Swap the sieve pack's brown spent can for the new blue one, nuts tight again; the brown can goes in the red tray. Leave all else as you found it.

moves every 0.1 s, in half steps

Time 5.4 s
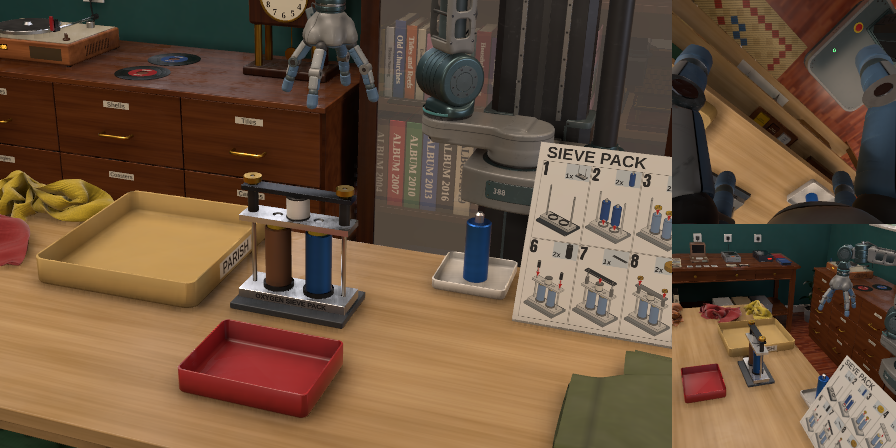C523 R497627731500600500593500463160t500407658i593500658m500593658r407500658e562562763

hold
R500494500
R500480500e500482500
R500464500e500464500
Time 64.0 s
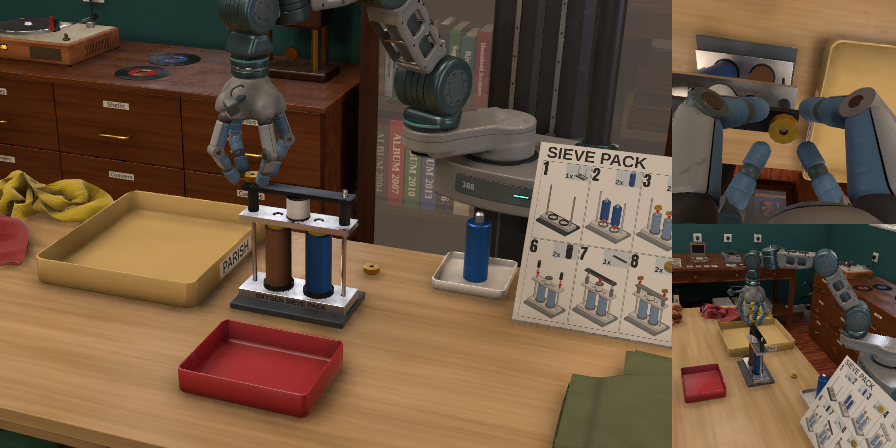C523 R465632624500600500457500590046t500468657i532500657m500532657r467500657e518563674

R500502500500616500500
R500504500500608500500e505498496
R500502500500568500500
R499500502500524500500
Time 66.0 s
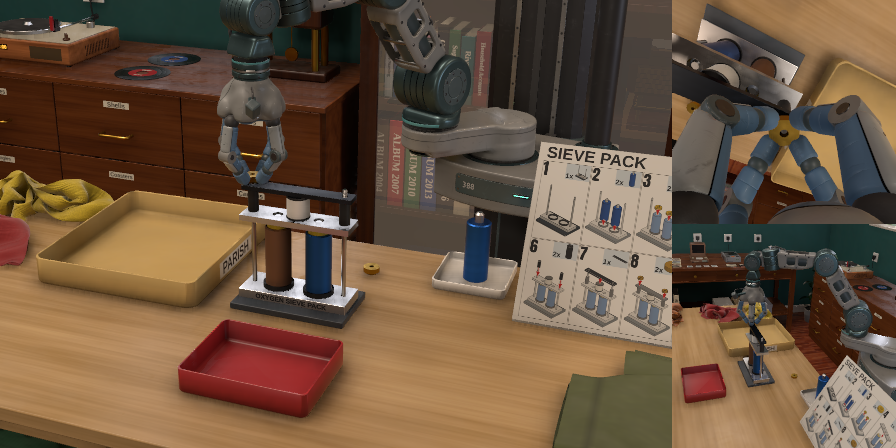C523 R466633624500600500416500555021t500480656i520500656m500520656r480500656e517563675

R500498500500382500500
R500498500500384500500i466500478m500466478r535500477
R500498500500384500500
R500498500500382500500
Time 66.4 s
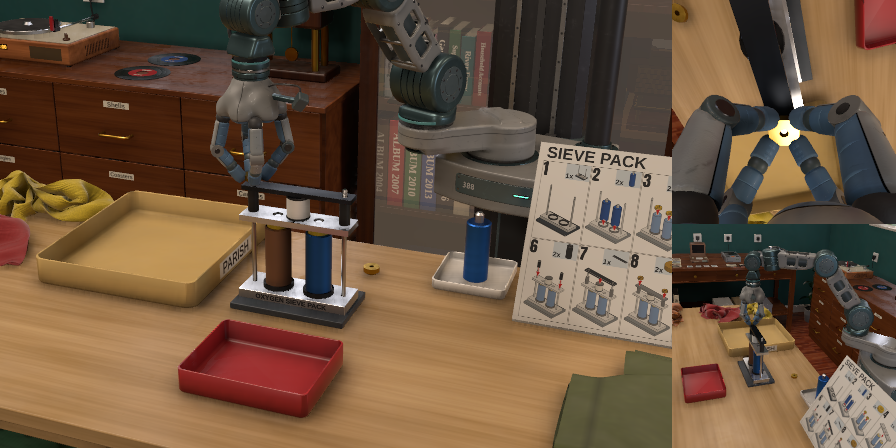C523 R466633624500600500405500470021t500480656i520500656m500520656r480500656e515564677

R500498500500382500500
R500498500500384500500t500522488m500467479r534499478
R500498500500384500500
R500498500502384501500
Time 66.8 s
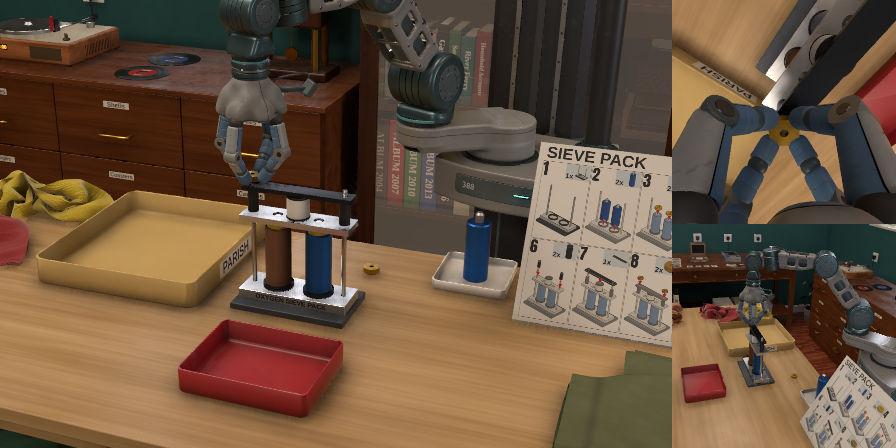C523 R466633625500600499462500407021t500480656i520500656m500520656r480500656e514565678

R500498500502382501500e492512504
R500498500500382500500t500521488i467499478m500468479r533499478
R500498500500384500500
R500498500500384500500
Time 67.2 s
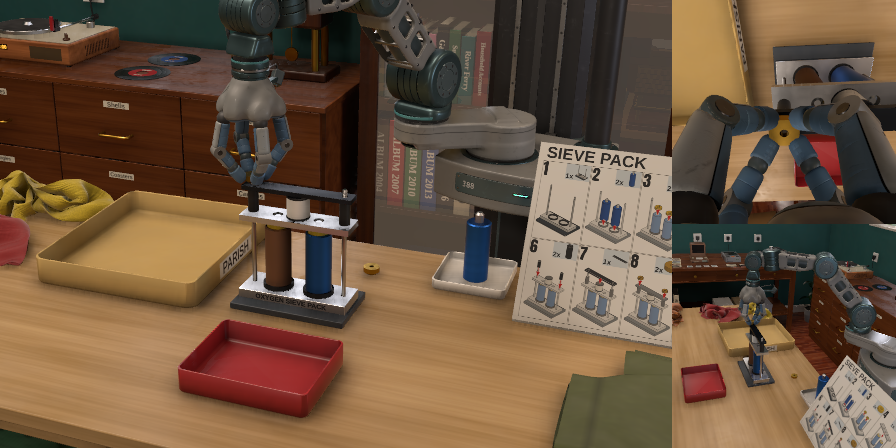C523 R466633624500600500547500412021t500480656i520500656m500520656r480500656e513567679

R500498500500382500500
R500498500500382500500
R500498500500384500500
R500498500499384502500
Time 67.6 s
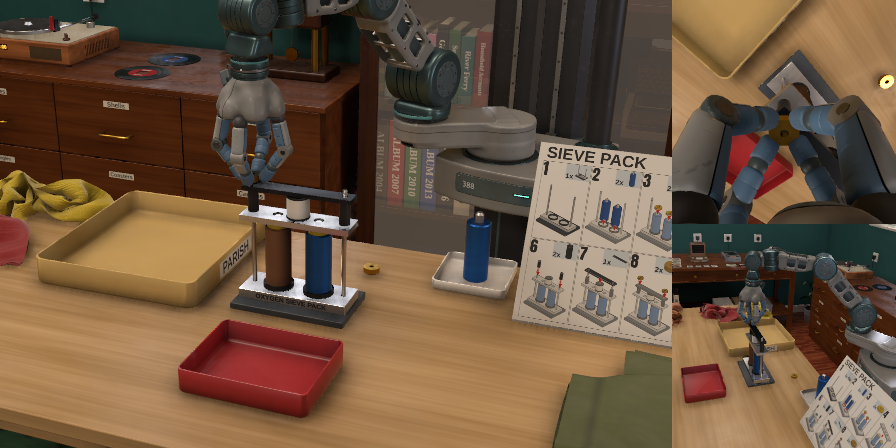C523 R465633624501600500598499480021t500480656i520500656m500520656r480500656e512569680

R500498500499392502500
R500498500500432500500
R500498500500476500500
hold
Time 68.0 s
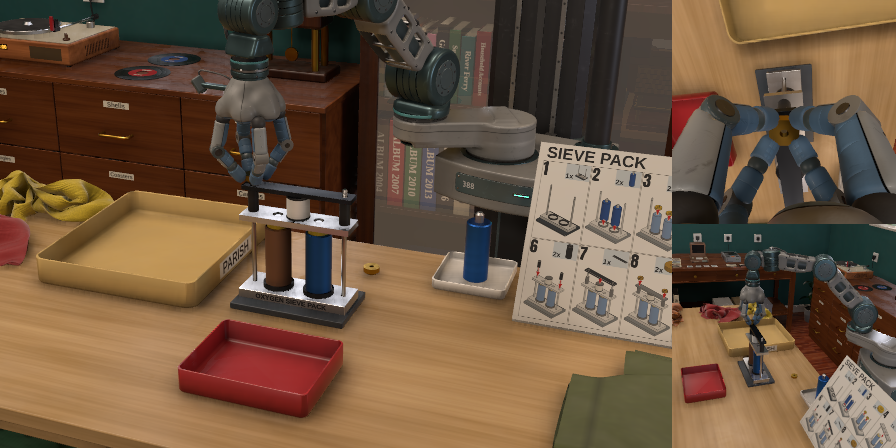C523 R465633624500600500595500532021t500480656i520500656m500520656r480500656e511570680

hold
Ri467499478r533499478
Ri467499478r533499478
R500496500i467499478r533499478
R502496501i467499478r533499478
Ri467499478r534499478
Ri467499478r534499478
Ri467499478r534499477
Ri467499478r533499477
Rt500511495i482499491m500483492r518499491
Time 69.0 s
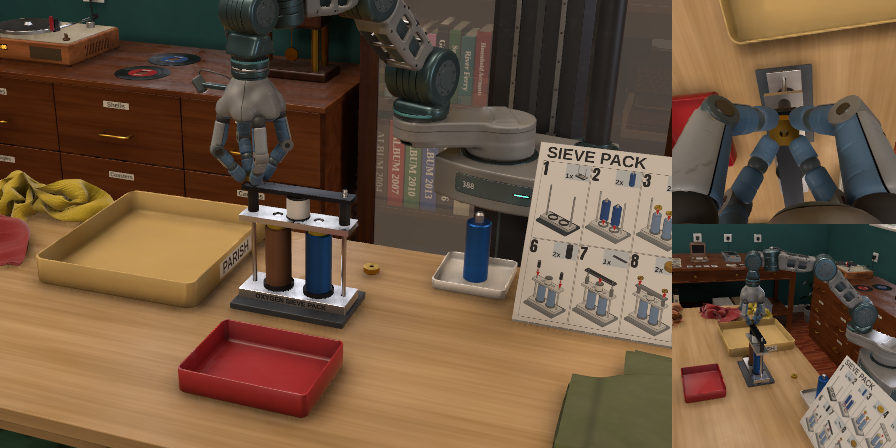C523 R465633624500600500595500532021t500480656i520500656m500520656r480500656e512569680

R502496501500502500500t500500501i501500500m500501500r500500501
R502494501500506500500t500498500i502500500m500502500r498500500
R500494500500510500500t500496500i504500500m500504500r496500500
R500494500500536500500t500494499i506500500m500506500r493500499
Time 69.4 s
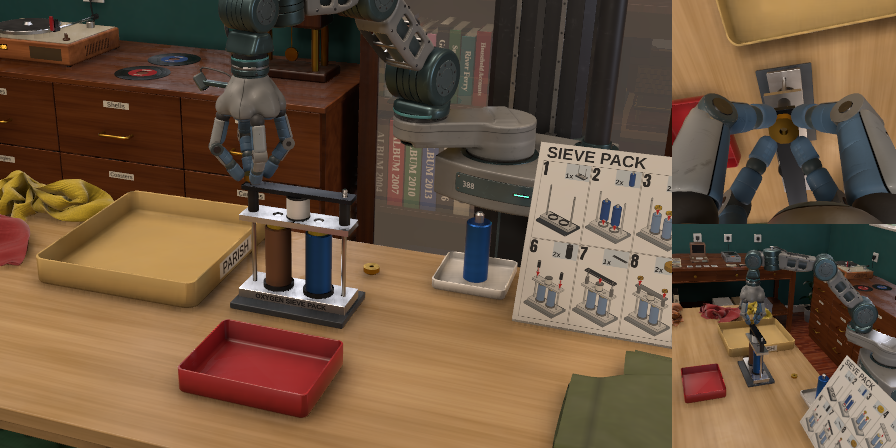C523 R465632625500600500597500524028t500476656i523500657m500524657r476500657e512569680

R500496500500578500500t500492500i507500500m500507500r492500499
R501498498500604500500t500495501i506500501m500505501r494500501e504498498
R500500500500614500500t500497501m500503501r497500501
R502500501500616500500
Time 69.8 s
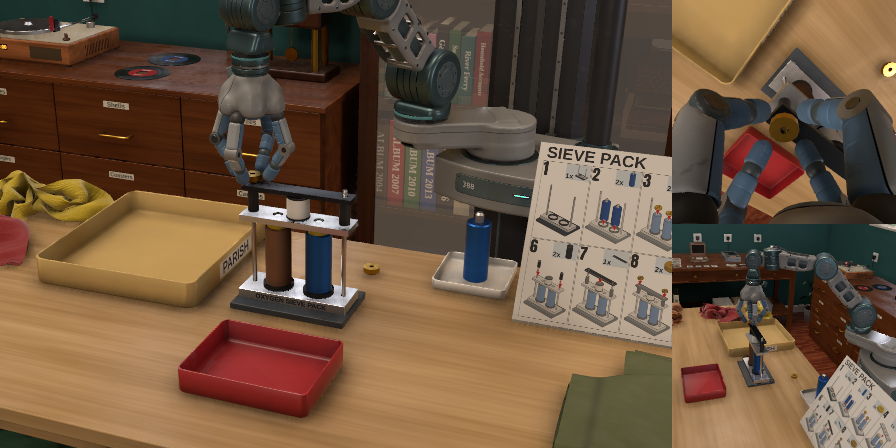C523 R465631625500600499586500449041t500470657i530500657m500530657r469500658e512568680

R502500501501616498500m500501500
R500500500501614498500
R498500499500614500500
R500500500500616500500e503498500
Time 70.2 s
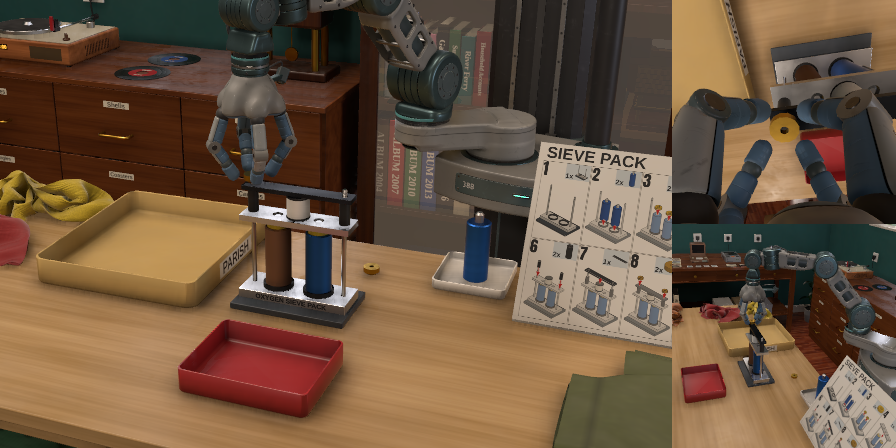C523 R466631624500600500517500402041t500470657i530500657m500530657r469500658e514566679

R501500498500616500500
R499500502500616500500
R500500500500614500500
R500500500500614500500
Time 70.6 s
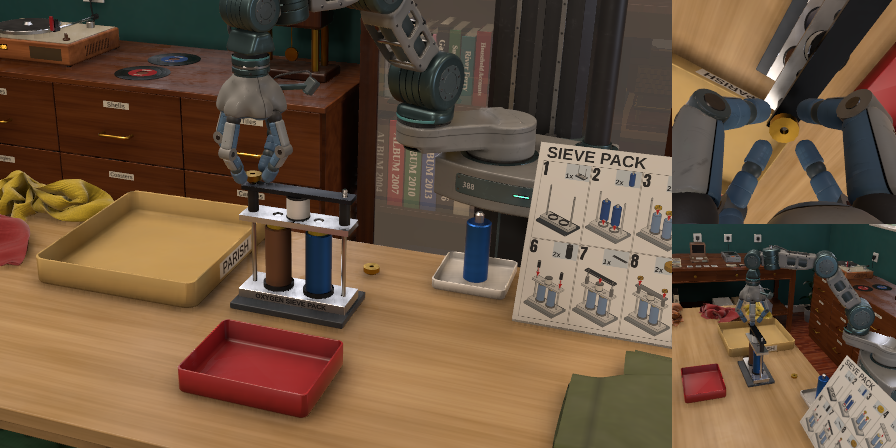C523 R466631625500600500436500423041t500470657i530500657m500530657r469500658e515565678

R500498500500614500500
R500500500500616500500
R500500500500616500500
R500500500498614499500e502496501
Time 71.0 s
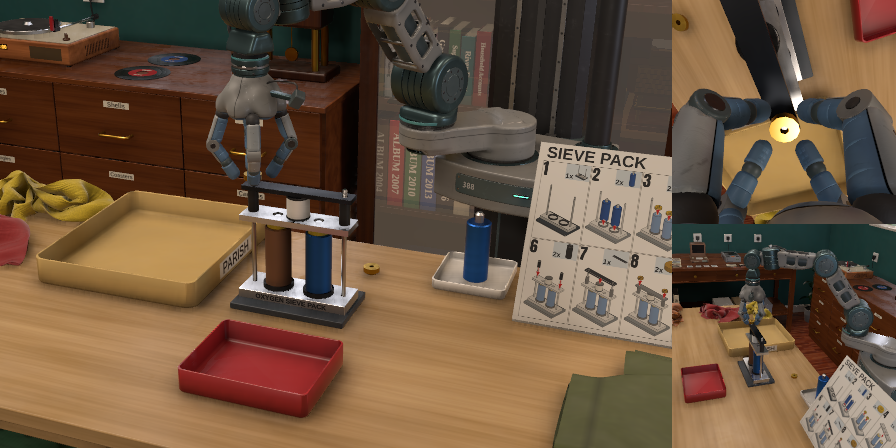C523 R466631625500600500400500500041t500470657i530500657m500530657r469500658e516564676

R500500500499614502500
R499498502500616500500
R503498500500616500500
R500500500500614500500e504496498
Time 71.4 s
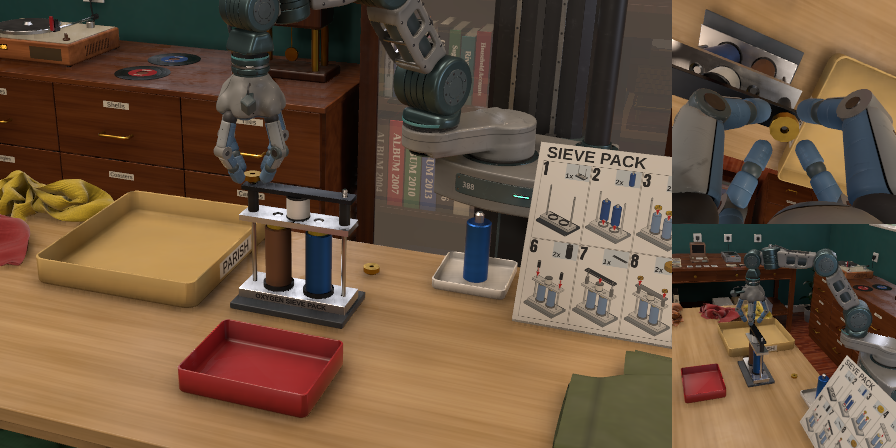C523 R466631624500600500435500576041t500470657i530500657m500530657r469500658e517563675

R500502500500614500500
R500504500500616500500
R501504498500616500500
R500502500499590502500
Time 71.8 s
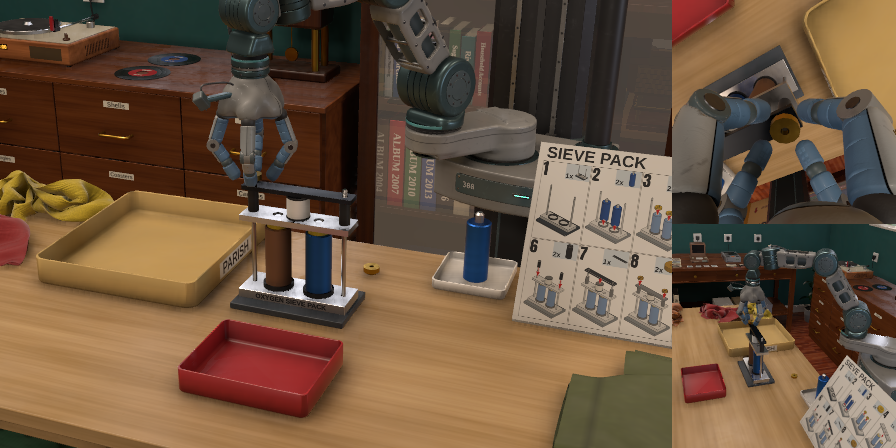C523 R466632624500600500514500599041t500470657i530500657m500530657r469500658e518562673

R499500502499542502500
R500500500500510500500
R501500498
hold
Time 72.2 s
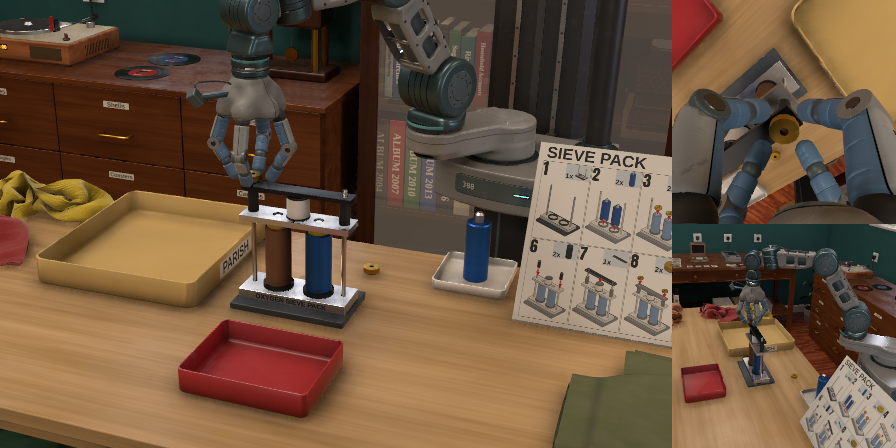C523 R466632624500600500524500597041t500470657i530500657m500530657r469500658e519562673

Rt500510500i495500500m500490500r505500500
R500502500500496500500
Rt500505500i495500500m500495500r505500500
R500502500500496500500i495500500m500496500r506500500
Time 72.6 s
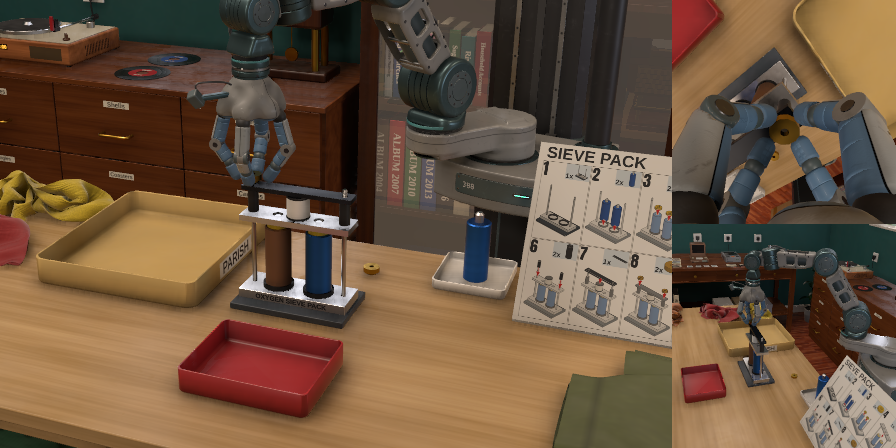C523 R466632624500600500522500598028t500477658i525500657m500524658r474500658e519562673

R500500500500494500500i495500500m500500499r505500500
R500500500500492500500t500507497i492500496m500491496r508500496
R500500500500468500500t500518491i477500487m500475486r523500487
R500500500500426500500t500526485i464500476m500462475r535500476
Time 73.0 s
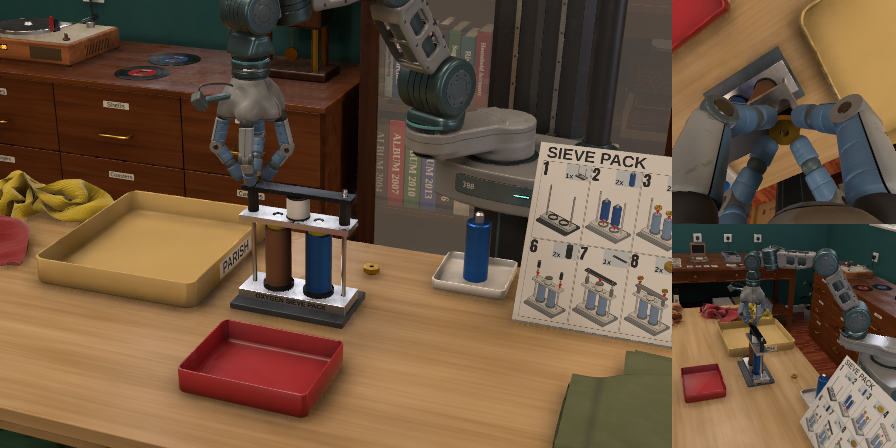C523 R466633624500600500503500600024t500479656i522500657m500522657r479500656e519562673

R500498500500396500500t500525485i464500475m500462474r535500476e489506512
R500498500500388500500t500526485i464500475m500461473r535500475
R500498500500386500500i462500473m500460471r536500474
R500498500500386500500t500527484i462500472m500459470r537500473
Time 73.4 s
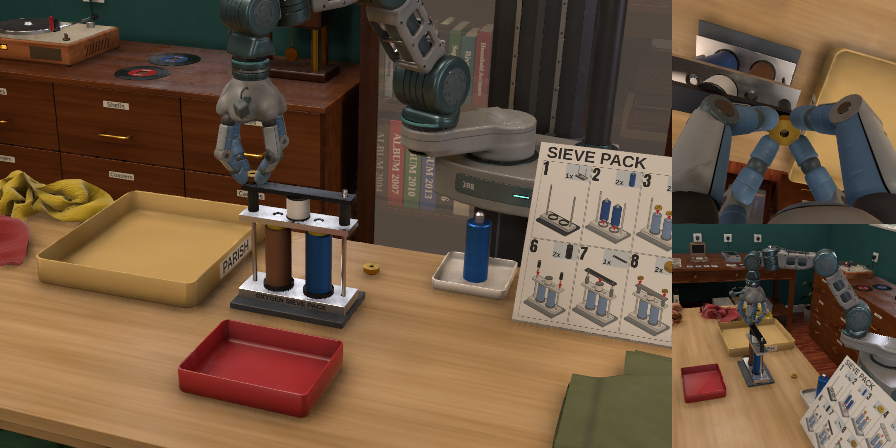C523 R466633624500600500435500576022t500480656i521500656m500521657r480500656e517563675

R500496500500384500500
R500496500500384500500t500526484i463500473
R500496500500386500500m500460471r536500474
R500496500500386500500e489508509
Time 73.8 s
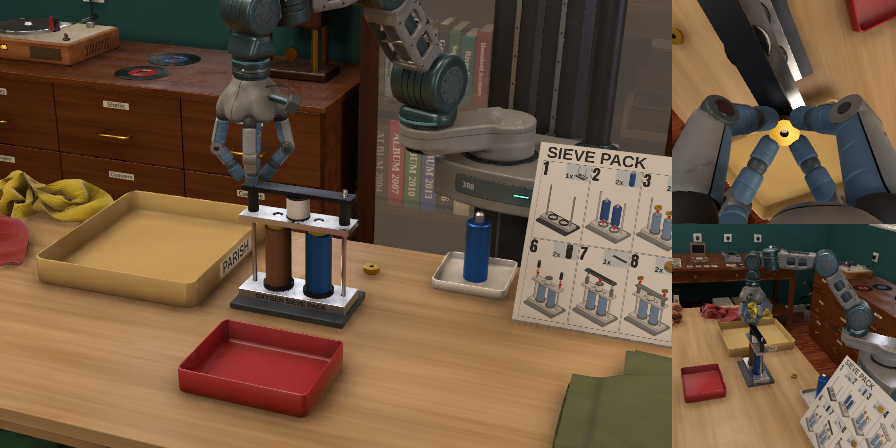C523 R466633625499600500401499490022t500480656i521500656m500521656r480500656e516564676

R500496500500386500500
R500496500500386500500
R500498500501386498500
R500496500501384498500
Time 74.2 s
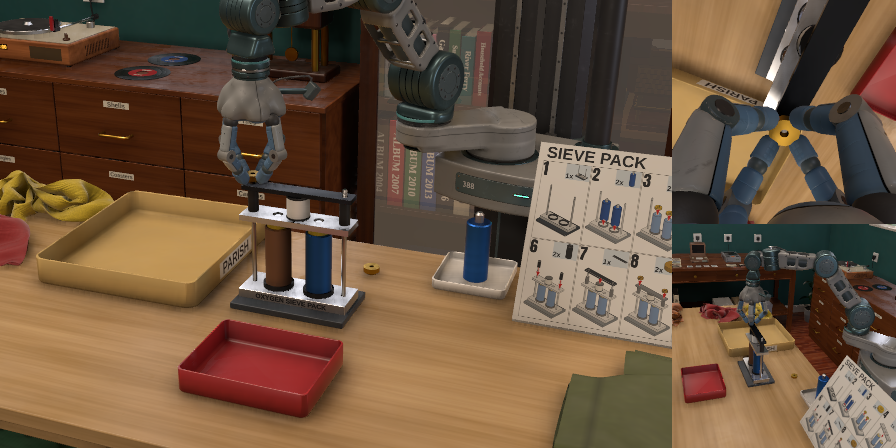C523 R466633625500600500443500418022t500480656i521500656m500521656r480500656e514565678

R501496498500384500500
R501496498500386500500
R501496498500386500500e494512505
R501496498500386500500
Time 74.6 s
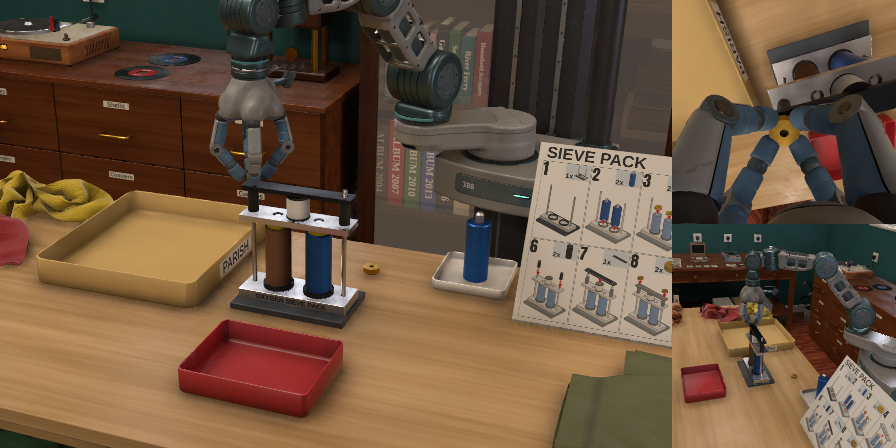C523 R465633624500600500526500403022t500480656i521500656m500521656r480500656e513567679

R502496501500386500500
R502496501500386500500
R502496501500386500500
R502496501500384500500
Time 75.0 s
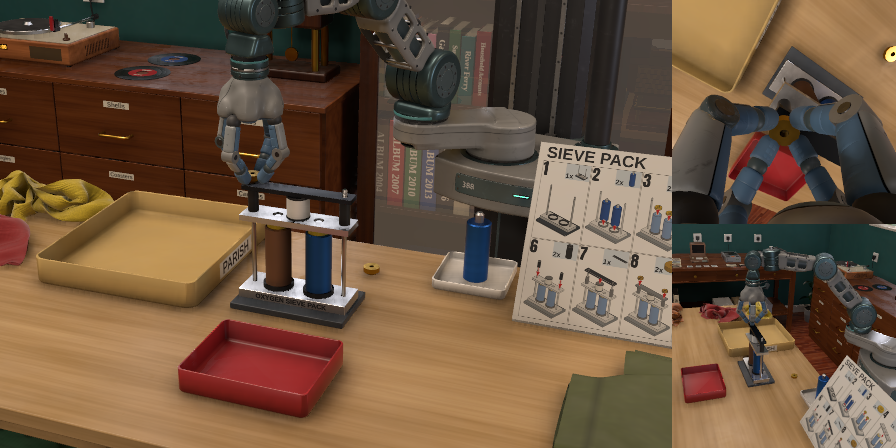C523 R465633624500600500590500456022t500480656i521500656m500521656r480500656e512568680

R502496501500384500500
R502496501499386502500
R502496501499412502500
R502496501500458500500
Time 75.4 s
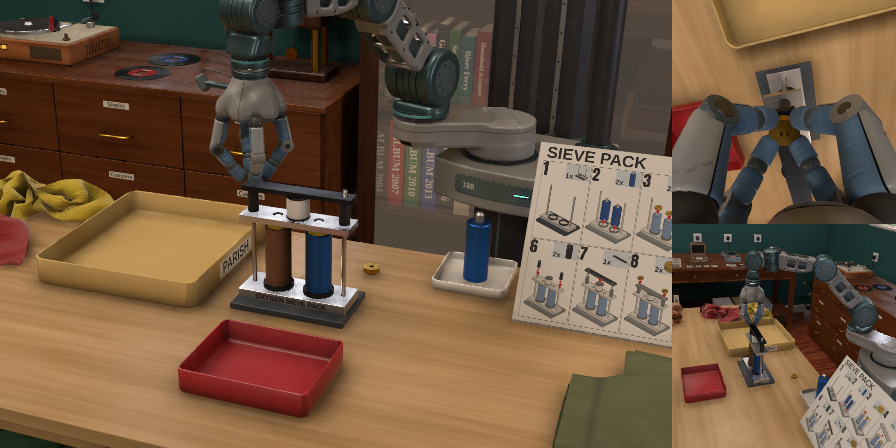C523 R466633624500600500597500526022t500480656i521500656m500521656r480500656e511570680

hold
hold
Rt500520489i471500482m500468480r528500482
R502496501499504502500t500507497i490500495m500488495r510500495
R502496501499508502500t500499500i501500500m500501500r499500500
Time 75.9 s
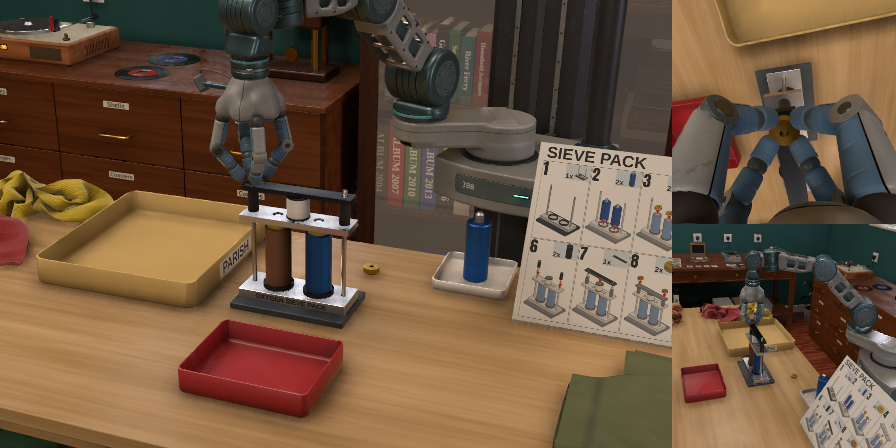C523 R465632624500600500596500526023t500479656i521500656m500521657r479500656e511570680

R502494501500520500500t500497500i503500500m500503500r497500500
R500494500501558498500t500496500i505500500m500505500r496500500
R500494500500596500500t500494500i507500500m500507500r494500500
R500498500500614500500t500493501i506500501m500507500r494500501
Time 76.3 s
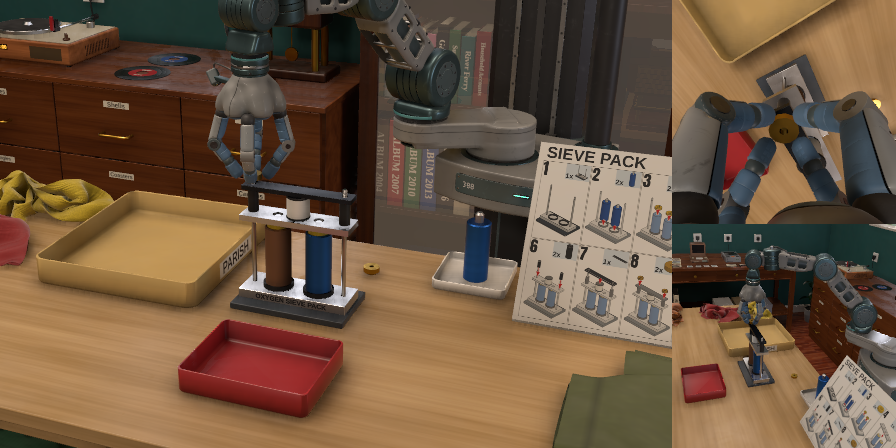C523 R466631624500600499599500485033t500474656i526500656m500526657r475500656e512568680

R500500500500618500500t500495501m500504500
R501500498500618500500t500498501m500502500e502498494
R501500498501618498500
R499500502500618500500
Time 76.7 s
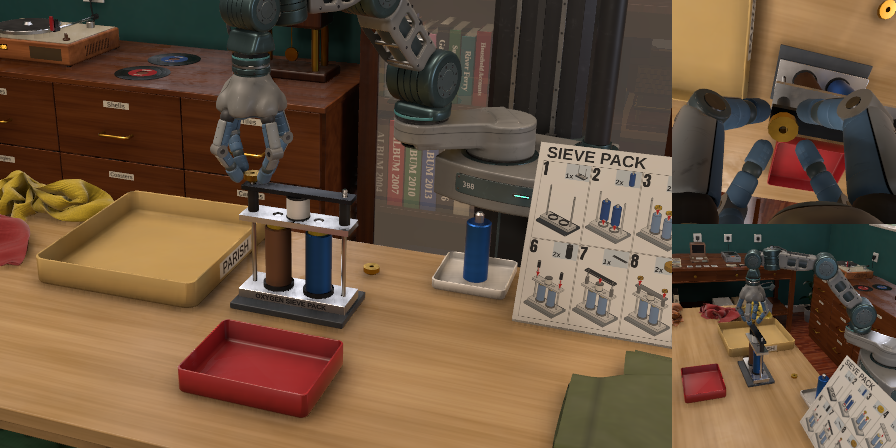C523 R466631624500600500551500414042t500470658i530500657m500530657r470500657e513567679

R500500500500616500500
R500498500500616500500
R500500500500618500500r499500500
R500500500500618500500
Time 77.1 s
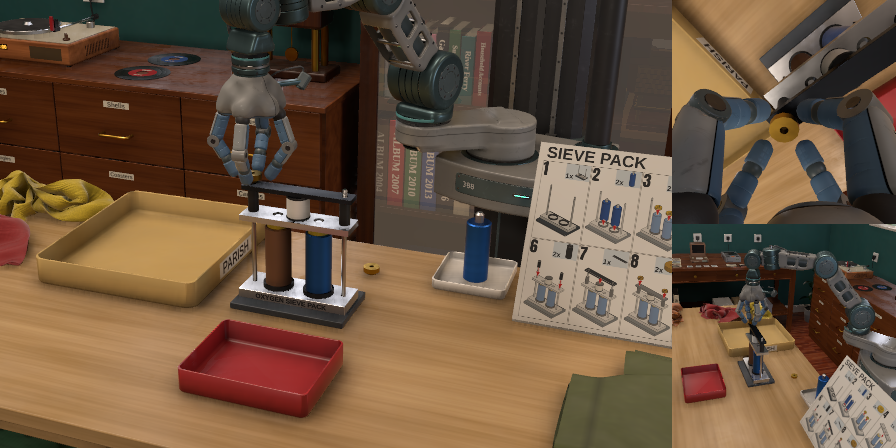C523 R465631624500600500466500406042t500470658i530500657m500530657r470500657e514566678

R502498501498616499500
R500498500498616499500e500496500
R499500502500618500500
R500500500500618500500
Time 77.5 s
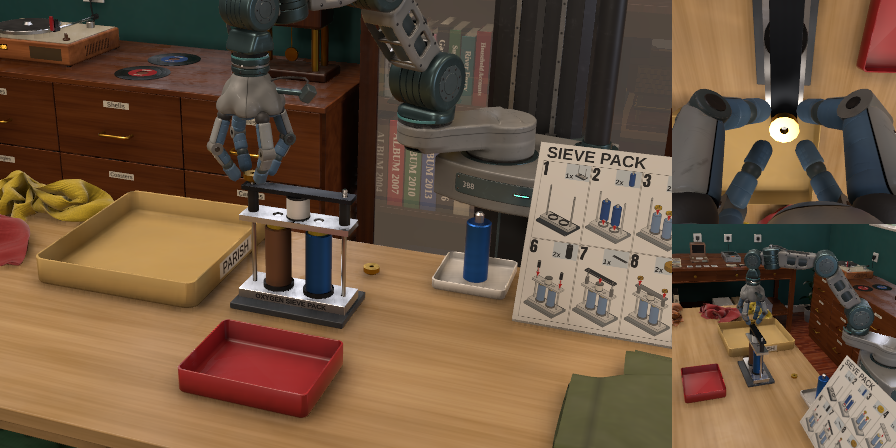C523 R465631625500600500406500467042t500470658i530500657m500530657r469500657e515564677

R501500498500616500500
R500500500500616500500e502498497
R500500500500618500500
R499500502500618500500
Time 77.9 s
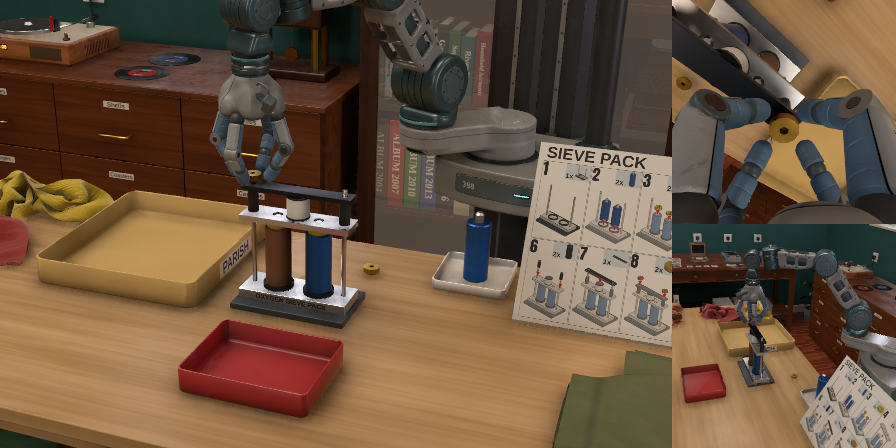C523 R466631625500600500415500552042t500470658i530500657m500530657r469500657e516563676

R500502500500618500500
R501504498500618500500
R500502500499608502500
R500500500499568502500
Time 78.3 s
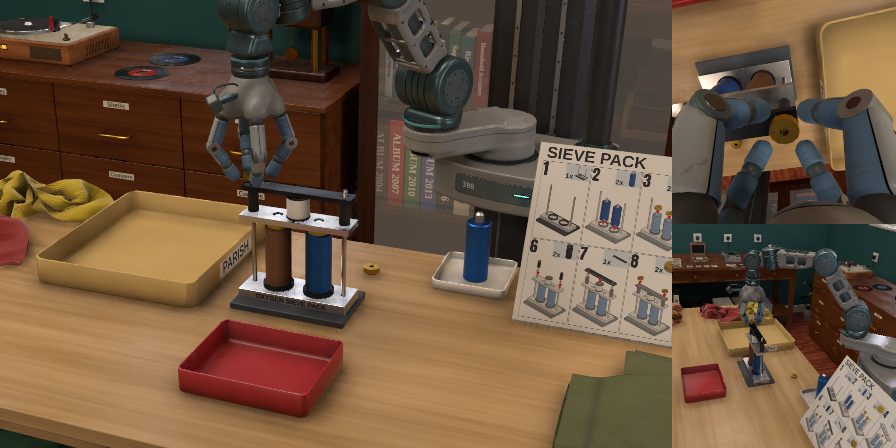C523 R466632624500600500484500599042t500470658i530500657m500530657r469500657e518562674

hold
hold
R500500500500500500500
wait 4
R502502501
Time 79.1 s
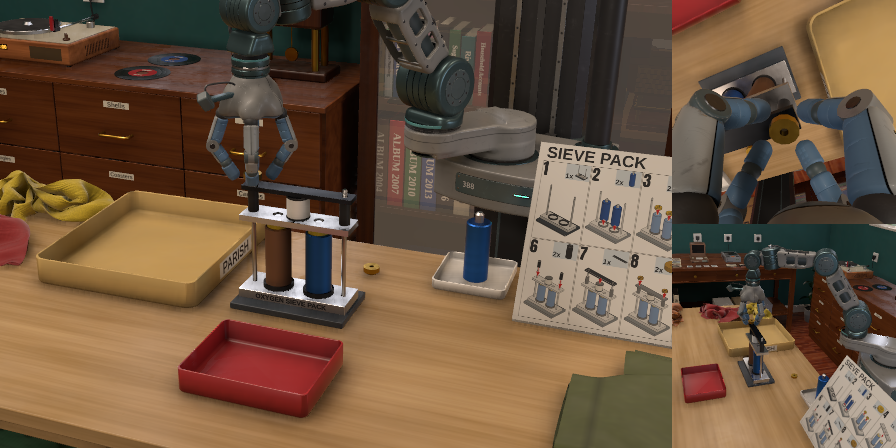C523 R466632624500600500495500600042t500470658i530500657m500530657r469500657e518562674

hold
hold
hold
R500500500500498500500t500505500i490500500m500490500r510500500
R500502500500496500500
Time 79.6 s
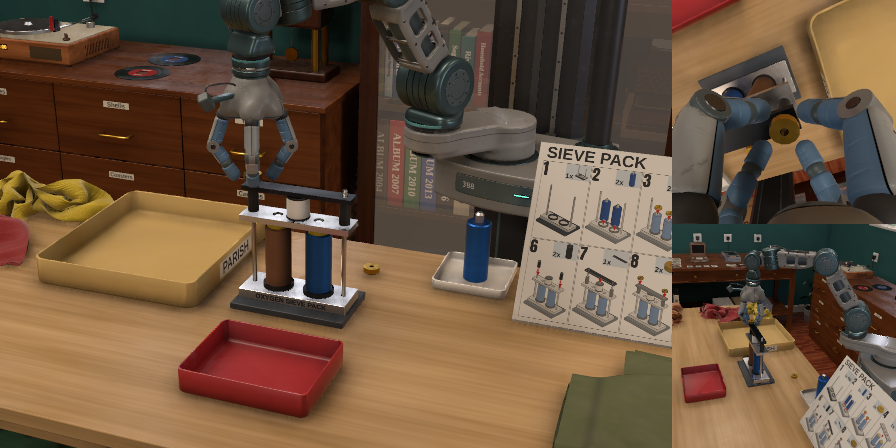C523 R466632624500600500494500600040t500470658i529500657m500529657r471500657e518562674

R500502500500494500500t500505500i496500500m500495500r505500500
Rt500505500m500496500r504500500
R500500500500494500500t500501500i498500500m500499500r501500500
R498500499500486500500t500507497i487500495m500488495r512500495
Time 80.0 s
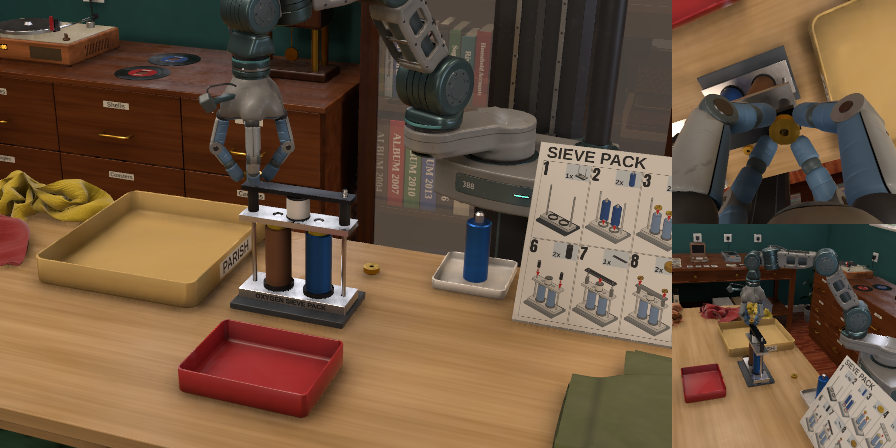C523 R466632625500600500490500599028t500476658i525500658m500523658r477500658e518562674

R498500499500448500500t500514492i474500487m500476487r524500487
R500500500500406500500t500516491i473500485m500473485r527500485
R500500500500386500500m500474485r526500485e489508512
R500498500500382500500t500518490i469500480m500469480r531500480
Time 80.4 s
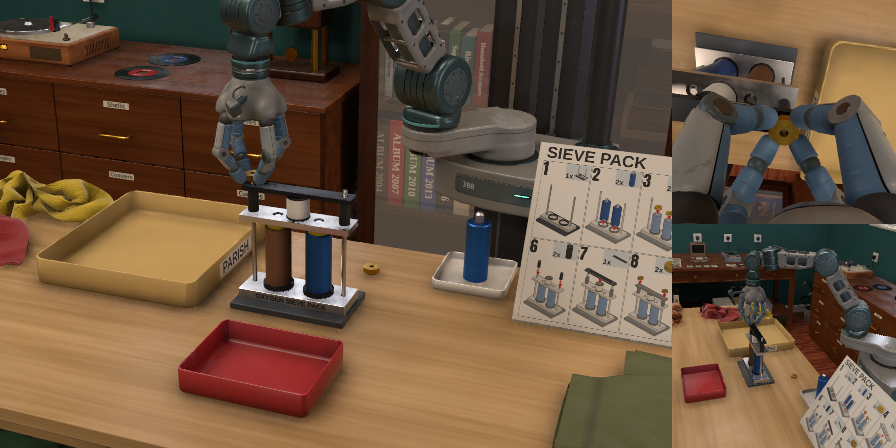C523 R466633625500600500436500577023t500479656i521500657m500521657r479500657e517563675

R500498500500382500500t500521487i464500475m500464475r536500475
R501498498500382500500t500524486i461500472m500461472r538500472
R501498498500382500500t500524486i460500471m500460471r540500471
R501498498500384500500t500524485i459500470m500459469r540500469
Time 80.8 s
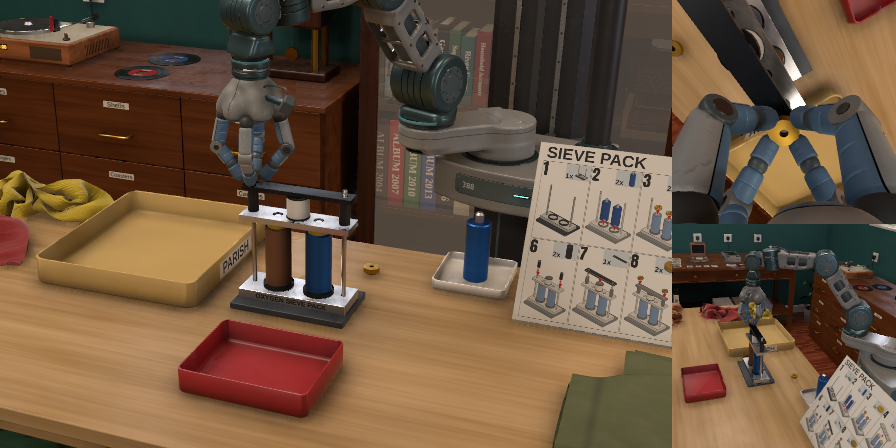C523 R465633624500600500400500499022t500479655i521500656m500520656r480500656e516564677

R500498500500384500500r541500469
R500498500501382498500e490510508
R500498500501382498500
R502498501500384500500
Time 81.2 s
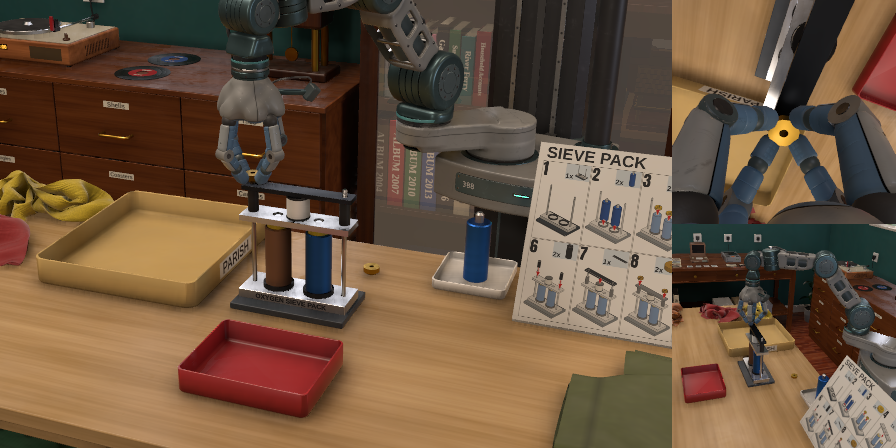C523 R465633624500600500437500422022t500479655i521500656m500520656r480500656e514565678

R502498501500384500500
R502498501500382500500
R500498500502382501500
R502498501502384501500e494512501
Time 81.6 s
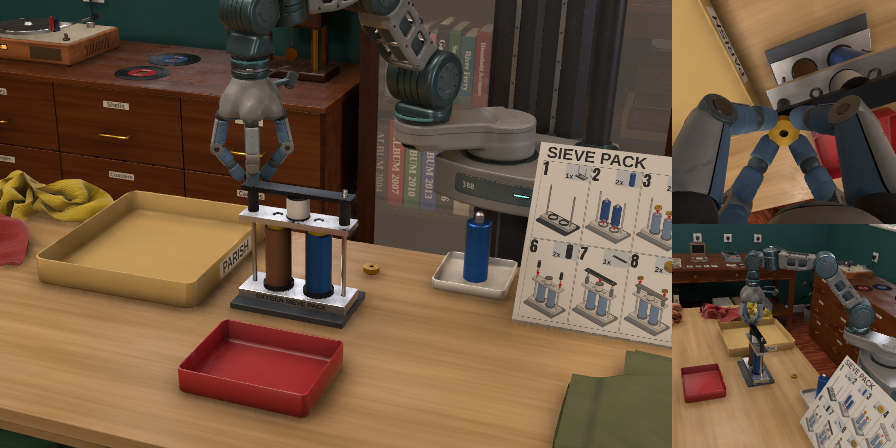C523 R466633624500600500520500402022t500479655i521500656m500520656r480500656e513566679

R500498500500384500500
R500498500500384500500
R500496500502384501500
R500496500502382501500
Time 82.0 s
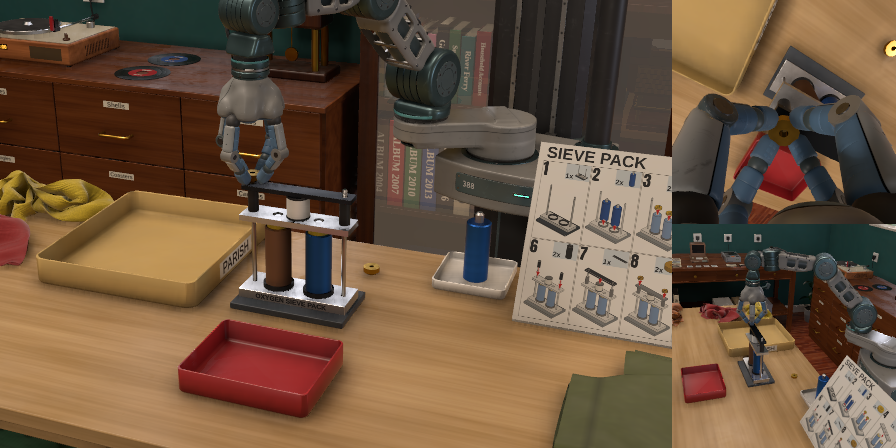C523 R466632624500600500588500452022t500479655i521500656m500520656r480500656e512569679

R500494500500382500500
R500492500500392500500e499508502
R500494500500432500500
Rt500523487i459500469m499459469
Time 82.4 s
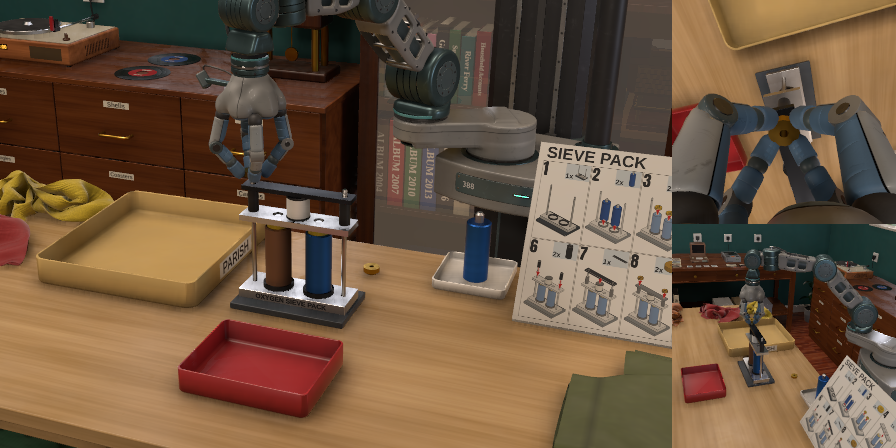C523 R466631624500600500597500523022t500479655i521500656m500520656r480500656e512570679

hold
R502500501499500502500t500519491i464500476m499465476r535500476
Rt500515493i469500481m499470481r530500481
Rm499470481
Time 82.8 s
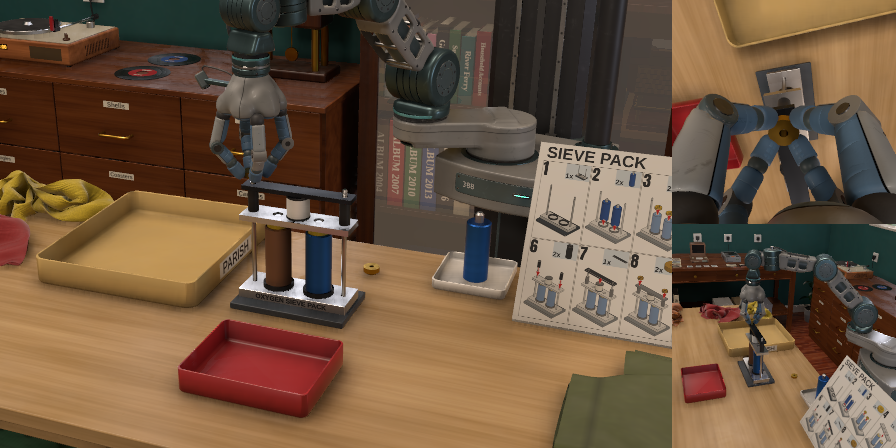C523 R466631625500600500597500525022t500479656i521500657m500520656r480500656e512569680

R500498500i470500481m499470481
R500486500
R503476502500502500500m499471481r530500481
R513482519500506500500m499471481
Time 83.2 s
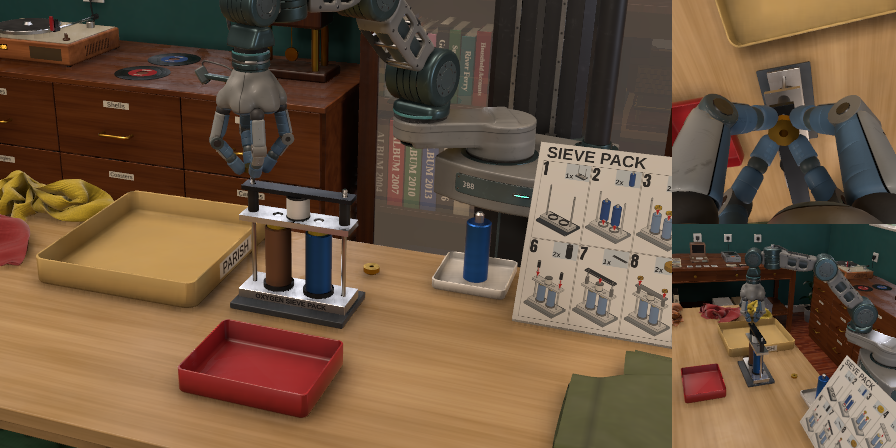C523 R466629625500600500597500524022t500479656i521500657m500520656r480500656e512569680

R526496543500512500500t500515493m499471482
R542514569501520498500t500517492i468500480m499469480r531500480
R554534587501526498500t500519490i464500476m499465476r535500476
R561548594500528500500t500522488i461500472m499462473r538500472
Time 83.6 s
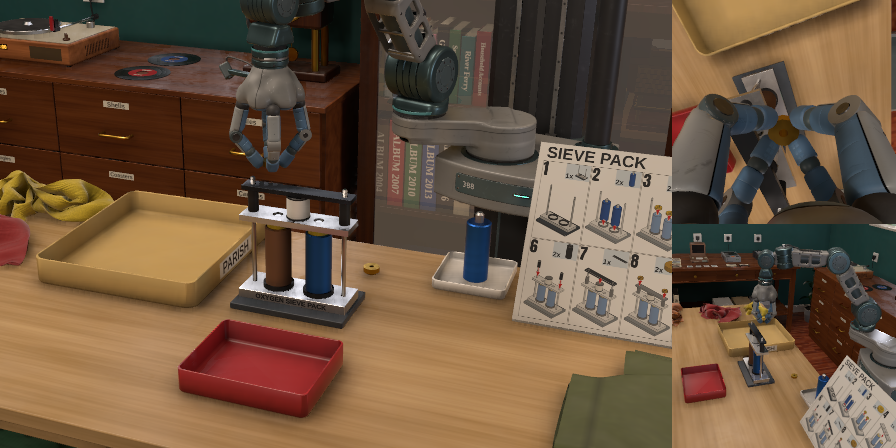C523 R474632638500600500599500511022t500479656i521500657m500520656r480500656e519561694

R563554595498528499500t500523487i460500470m499461471r539500470
R559566590500528497500m499461471r539500471
R553580581501530498500m499462471
R543594567501530498500m499462471
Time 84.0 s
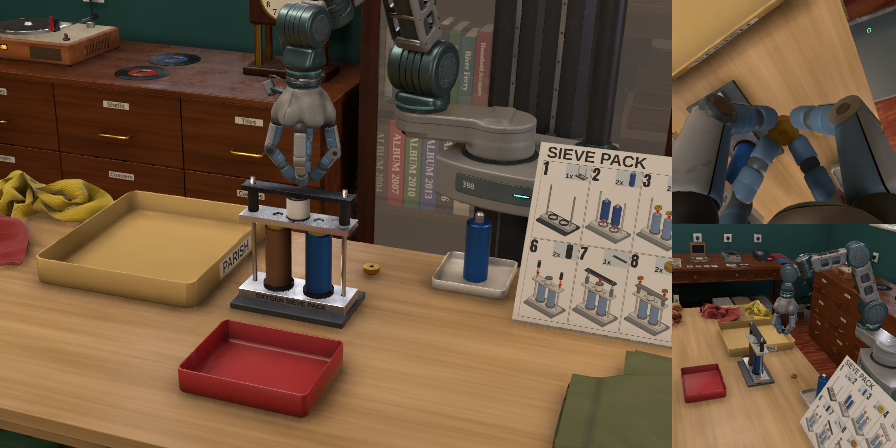C523 R487647657499600500599501489022t500479656i521500656m500520656r480500656e528555711

R537604555501530498500m499461471
R527612541501530498500m499461471
R517614529500530500500m499461471
R510604517500526500500m499461471
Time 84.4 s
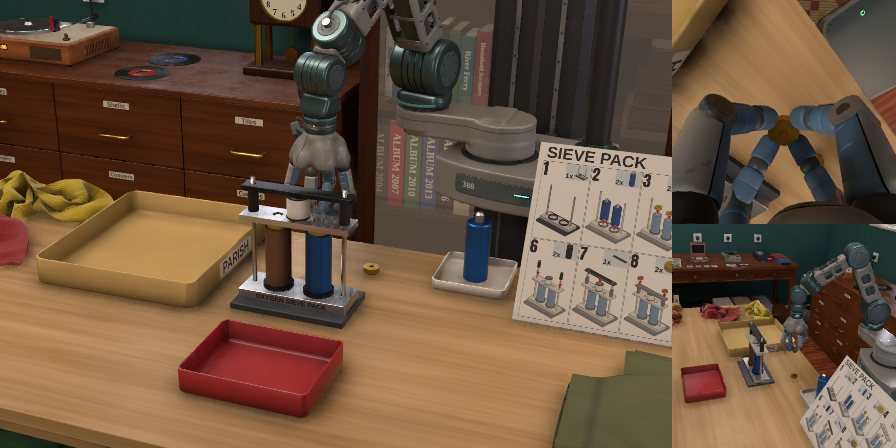C523 R493671666500600500594500466022t500479656i521500656m500520656r480500656e526558709

R504588508500520500500m499461471
R500560503499512502500m499461471
R500536500m499461471
Rm499461471
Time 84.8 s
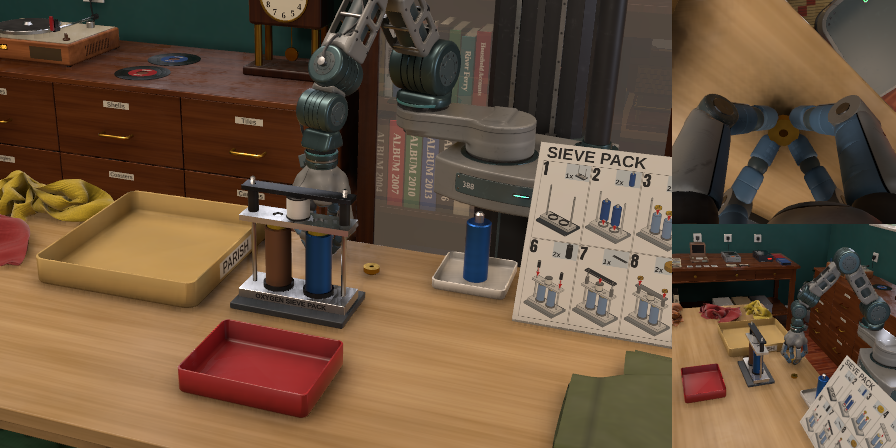C523 R494685668500600500590500457022t500479656i521500656m500520656r480500656e521563703

R500504500500500500500t500520489i462500473m499464474r537500474
Rt500515493i469500480m498471481r530500481
R500500500t500516492i468500479m498470480r531500480
Rt500513494i473500484m499475485r526500485
